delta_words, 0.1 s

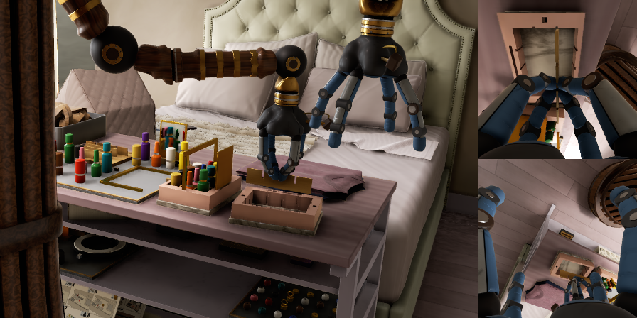R 255 227 1096, 0 100 0, -77 0 64, 195, tips 0 -110 179, 109 0 179, 0 109 179, -109 0 179. L 129 420 1426, -1 100 1, 49 1 -87, 3, tips 0 12 177, 11 -1 177, 1 -11 177, -10 1 176. Base. Camera 553, 2 26 96, 100 -6 0

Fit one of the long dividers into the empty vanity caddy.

R right 0t500500500m500500500 L down 25 away 1 tipright 1 close 3t502474481i460508466m499540467r534489472 B500500500
